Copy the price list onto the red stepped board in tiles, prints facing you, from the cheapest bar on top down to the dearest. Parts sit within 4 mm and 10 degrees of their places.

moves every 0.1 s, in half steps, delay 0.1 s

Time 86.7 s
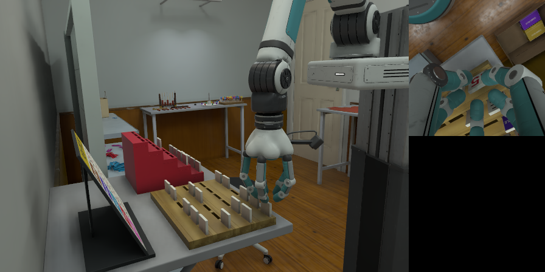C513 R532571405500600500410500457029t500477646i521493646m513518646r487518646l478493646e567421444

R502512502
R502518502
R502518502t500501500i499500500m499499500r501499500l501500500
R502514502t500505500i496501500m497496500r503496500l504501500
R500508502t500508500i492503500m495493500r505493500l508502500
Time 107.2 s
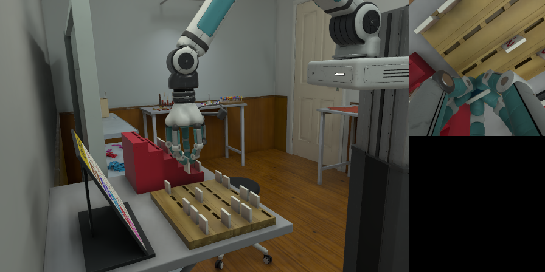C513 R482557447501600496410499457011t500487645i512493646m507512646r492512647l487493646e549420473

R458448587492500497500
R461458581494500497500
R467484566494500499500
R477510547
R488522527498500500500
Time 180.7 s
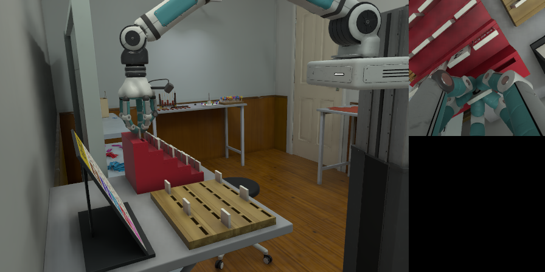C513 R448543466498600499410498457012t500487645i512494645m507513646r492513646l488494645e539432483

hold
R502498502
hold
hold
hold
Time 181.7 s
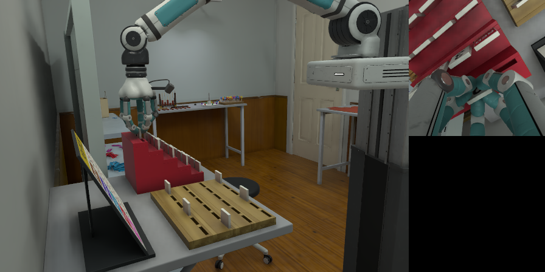C513 R449543467498600499410498457016t500484646i514494645m508514646r491514646l487494645e539432483

R504496503t500493501i509499502m506505501r495505501l491499502
R504494503i506499501l494499501
R502484502t500499500i502500500l498500500
R502472502
R504454501
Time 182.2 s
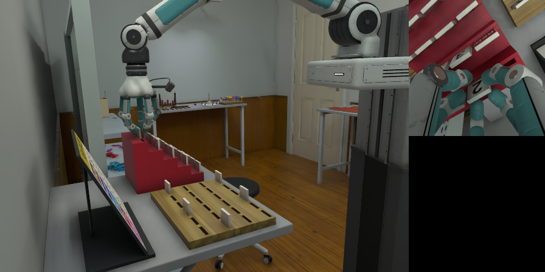C513 R449541467498600499410498457030t500477647i522493646m514519647r487519647l478493647e539431483

R511446491m499500500
R533462464
R557490437
R567514422500500498500
R567530420
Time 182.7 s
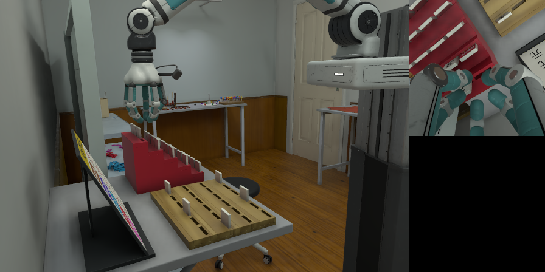C513 R457534457498600499410498457030t500477647i522493646m513519647r487519647l478493646e545423480

R565538422
R567538424
R567538424
R567538422
R567540422
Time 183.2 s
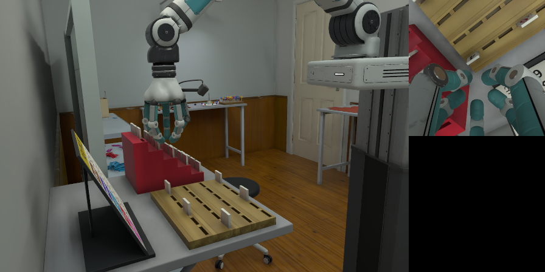C513 R474545435499600500410499457030t500477647i522493646m513519647r487519647l478493646e550420470

R567540424500500498500
R567538424
R567538424
R567538424
R565538424
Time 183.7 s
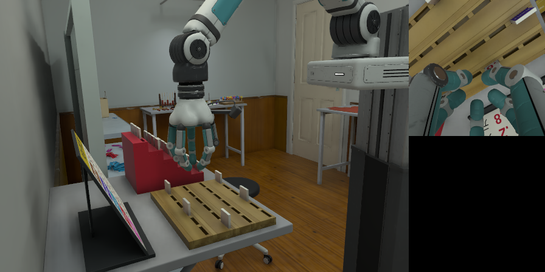C513 R492556414499600500410500457030t500477647i522493646m513519647r487519647l478493646e554423457

R564538426
R560540431
R546538446
R533536464
R519528482
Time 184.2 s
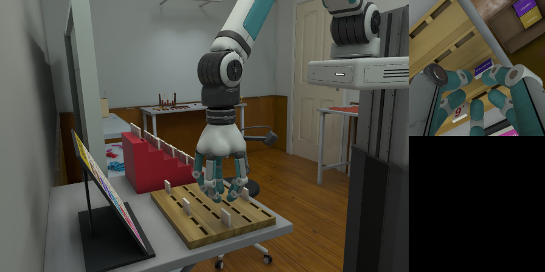C513 R507567396499600500410500457030t500477647i522493646m513519647r487519647l478493646e559430445

R509518495
R502508500
R502502502
hold
hold
R502504502
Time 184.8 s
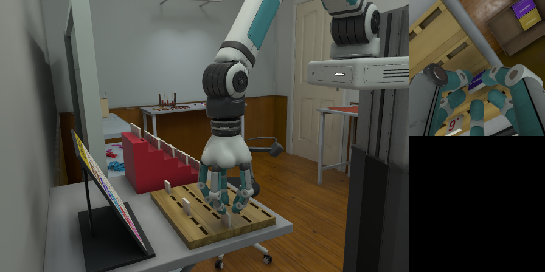C513 R508571394500600500410500457030t500477647i522493646m513519647r487519647l478493646e559433442

R502512502
R502516502
R502518502t500502500i499500500m499498500r501498500l501500500
R502514502t500506500i496501500m497495500r503495500l505501500
R500506502t500509500i492502500r505492500l508502500
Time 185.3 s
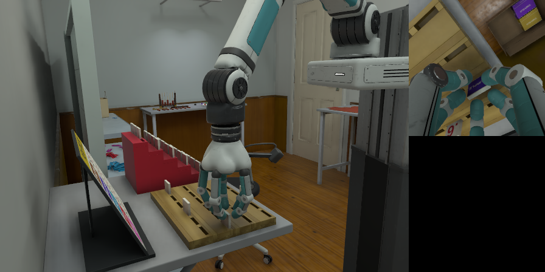C513 R508575394500600500410500457028t500479647i521493646m512518647r487518647l479493646e558436441

R500500502t500506500i490503500m497495499r504495499l509503500
Rt500506500i495502500m496495499r504495499l505502500
Rt500502499i497502499m499499499r502498498l503502499
Rt500503498i496502497m497495497r504494497l505503497
Rt500505496i491504494m494491494r506490494l509504494
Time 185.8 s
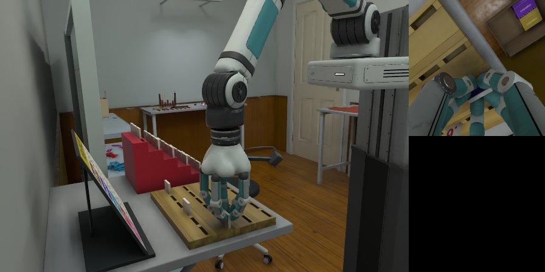C513 R508576394500600500410499457014t500488646i514494647m509514647r491513647l486494647e557437441

Rt500507496i489505493m493489493r508488493l511505493
R502488500t500503498i494504496m496493496r505492495l507504496
R504474503t500499501i498502499m499497499r502496498l502503499
R502454502
R497438506l502503498
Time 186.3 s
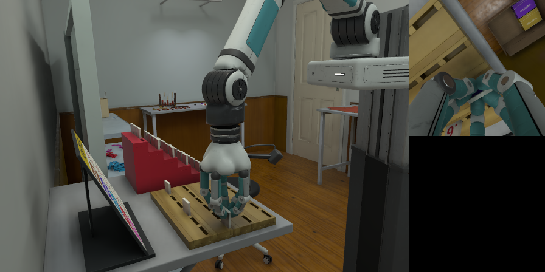C513 R508572394499600500410499457011t500489645i513494646m508512646r492512647l488494646e559433442

R480428526498500498500t500501499m498497498
R463426550i498503498
R444436569496500497500
R435450578496500499500
R432460584496500499500
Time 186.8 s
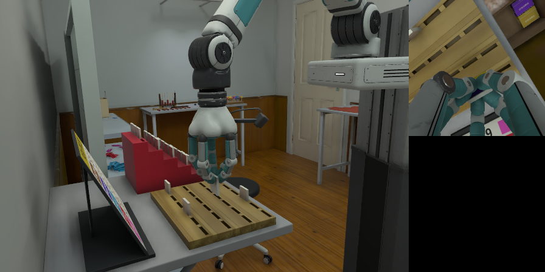C513 R498555405501600497410500457011t500489645i513494646m508513646r492512647l487494646e557423454

R432462584
R432462584496500499500
R432462584496500499500
R430464585496500499500
R430464583
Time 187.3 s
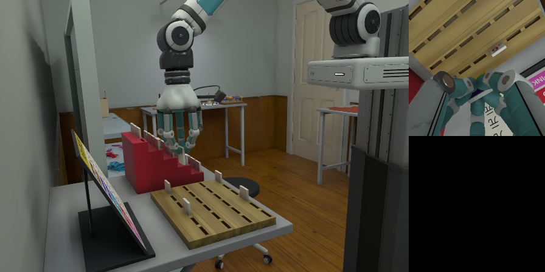C513 R481546425501600494410499457011t500489645i513494646m508513646r492512647l487494646e552420465

R432464584498500500500
R432462584496500499500
R434464582496500499500
R439470577498500500500
R449486564498500500500
